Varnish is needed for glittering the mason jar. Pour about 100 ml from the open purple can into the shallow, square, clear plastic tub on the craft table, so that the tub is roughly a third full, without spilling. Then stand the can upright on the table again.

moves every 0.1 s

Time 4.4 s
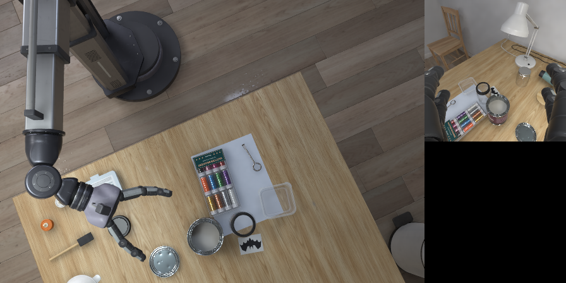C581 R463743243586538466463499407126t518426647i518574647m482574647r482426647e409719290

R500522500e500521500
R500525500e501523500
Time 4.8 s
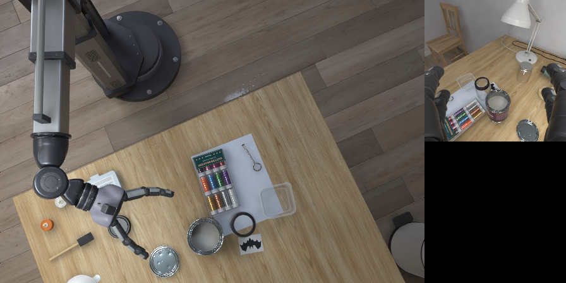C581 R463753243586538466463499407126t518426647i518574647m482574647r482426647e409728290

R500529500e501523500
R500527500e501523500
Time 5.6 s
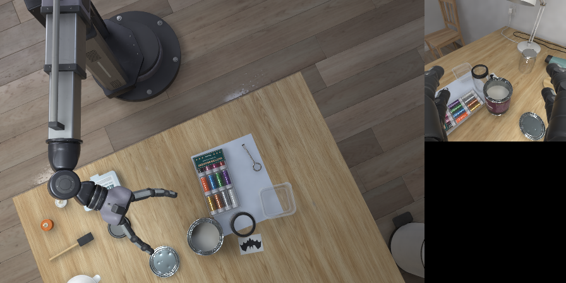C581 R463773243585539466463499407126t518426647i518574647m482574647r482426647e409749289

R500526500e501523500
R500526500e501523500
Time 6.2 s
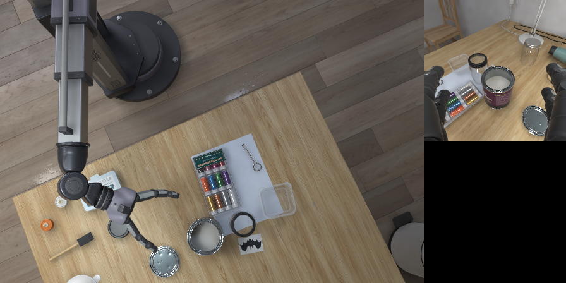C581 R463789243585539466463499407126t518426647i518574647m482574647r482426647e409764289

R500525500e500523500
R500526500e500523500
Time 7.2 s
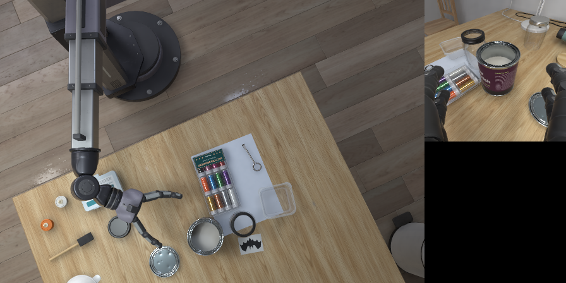C581 R463814243585539466463499407126t518426647i518574647m482574647r482426647e409788289

R500526500e500523500
R500527500e501523500
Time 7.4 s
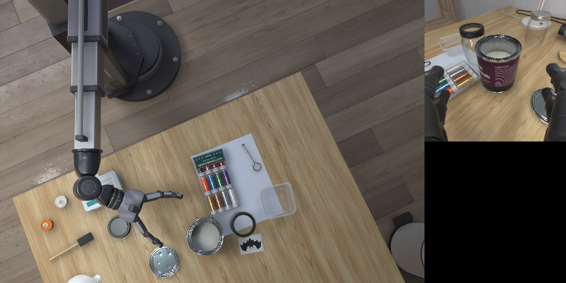C581 R463818243586539466463499407126t518426647i518574647m482574647r482426647e409794289

R500527500e501523500
R500526500e500523500
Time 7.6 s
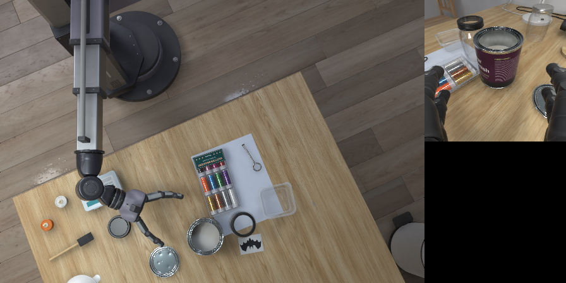C581 R463824243585539466463499407126t518426647i518574647m482574647r482426647e409798289

R500524500e500523500
R500521500e499523501
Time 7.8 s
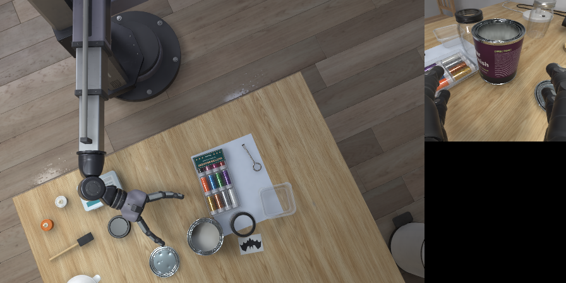C581 R463829243586539466463499407126t518426647i518574647m482574647r482426647e409804289

R500518500e499521501
R500513500e500514501
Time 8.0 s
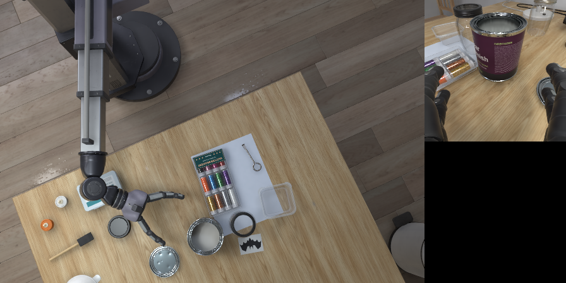C581 R463831243586538466463499407126t518426647i518574647m482574647r482426647e409808290

R500508500e500508500
R500504500e500504500
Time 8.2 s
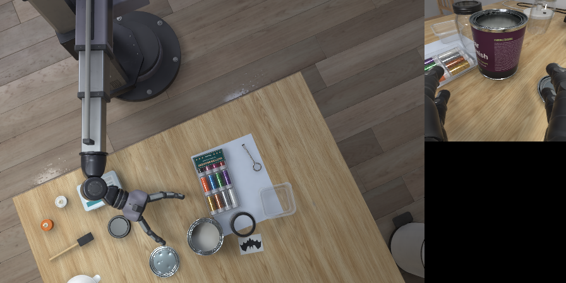C581 R463833243586538466463499407126t518426647i518574647m482574647r482426647e409810290

hold
hold
hold
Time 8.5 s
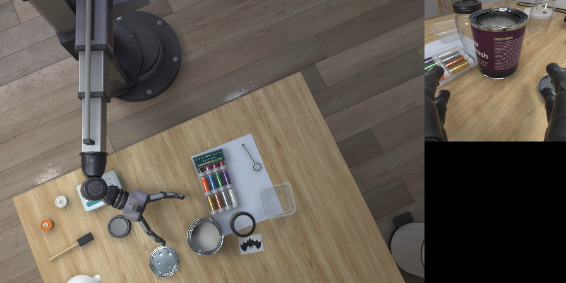C581 R463834243586538466463499407126t518426647i518574647m482574647r482426647e409810290

R506500498
R513500494
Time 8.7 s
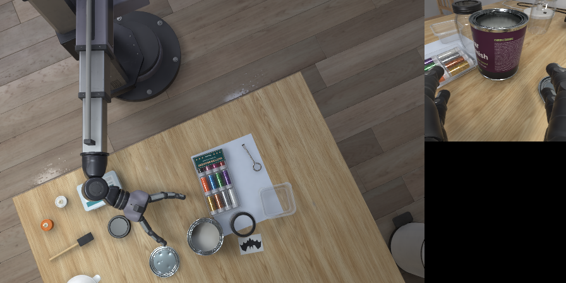C581 R464834243586538466463499407126t518426647i518574647m482574647r482426647e410810289

R522501490
R528500486
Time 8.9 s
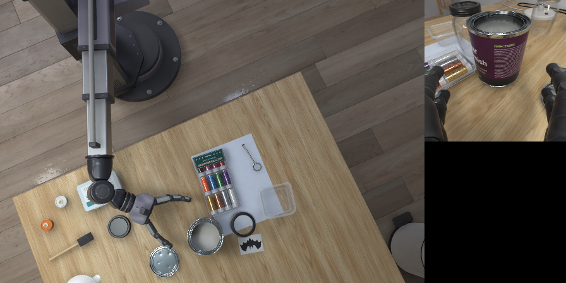C581 R469834241586538466463499407126t518426647i518574647m482574647r482426647e414810287

R532500484
R534500484
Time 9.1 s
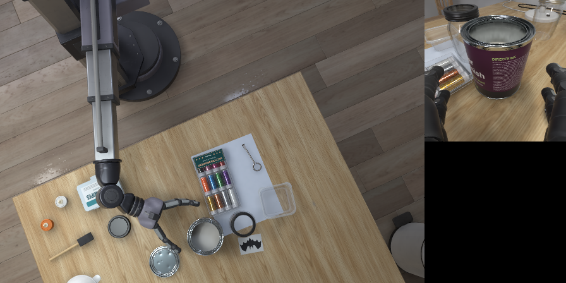C581 R474834238586538466463499407126t518426647i518574647m482574647r482426647e419810284

R533500485
R531500487
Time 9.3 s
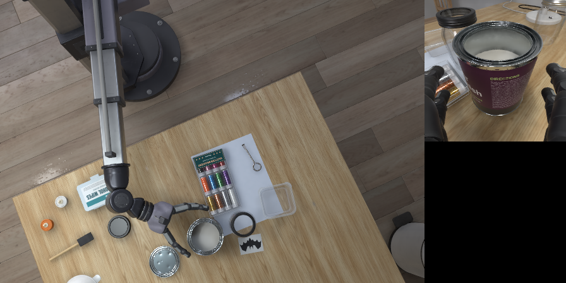C581 R482834235586538466463499407126t518426647i518574647m482574647r482426647e426810281

R527500489
R523500491t500503500i500497500m500497500r500503500
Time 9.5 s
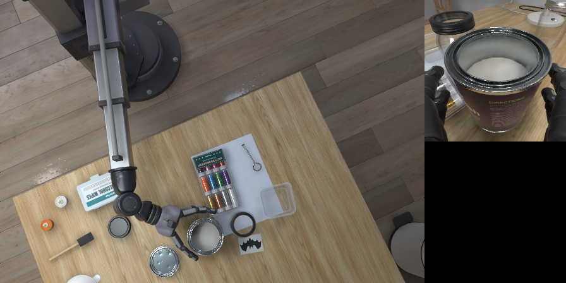C581 R489834232586538466463499407126t518426647i518574647m482574647r482426647e431810278

R516500494t500505500i500495500m500495500r500505500
R511500496
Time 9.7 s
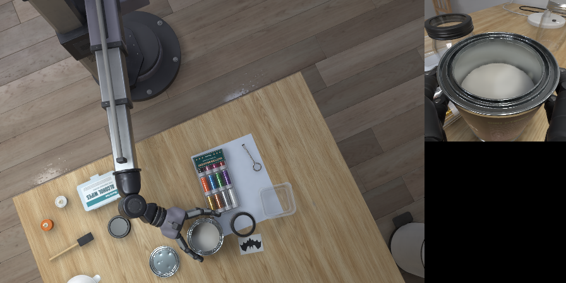C581 R492834231586538466463499407124t518430647i518570647m482570647r482430647e434810277

Rt500501500i500499500m500499500r500501500
R501500499t500507502i500490503m500490503r500510503
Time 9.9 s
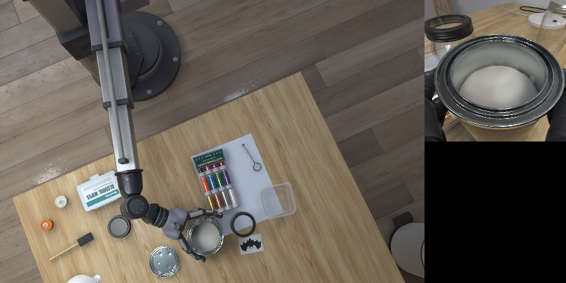C581 R492834231586538466463499407122t518431647i518569647m482569647r482431647e435810276

Rt500501500i500498500m500498500r500502500
Rt500503499i500497499m500497499r500503499
